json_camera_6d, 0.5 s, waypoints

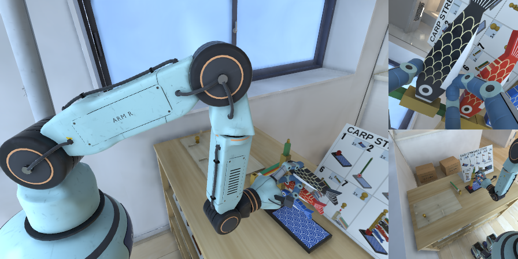R 296 143 599, 91 -27 33, 8 87 49, 24, tips 0 -49 146, 5 3 146, -5 2 146. Base. Camera 606, -7 -88 -47
{"arm": {"position": [0.296, 0.143, 0.599], "rotation": [0.414, 0.420, -0.808, 0.080, 0.867, 0.491], "gripper": 0.024, "thumb": [0.000, -0.049, 0.146], "index": [0.005, 0.003, 0.146], "middle": [-0.005, 0.002, 0.146]}, "base": [0.000, 0.000, 0.000]}

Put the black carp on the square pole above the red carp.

{"arm": {"position": [0.296, 0.143, 0.598], "rotation": [0.414, 0.418, -0.808, 0.079, 0.868, 0.490], "gripper": 0.048, "thumb": [0.000, -0.075, 0.145], "index": [0.009, 0.005, 0.147], "middle": [-0.008, 0.005, 0.146]}, "base": [0.000, 0.000, 0.000]}
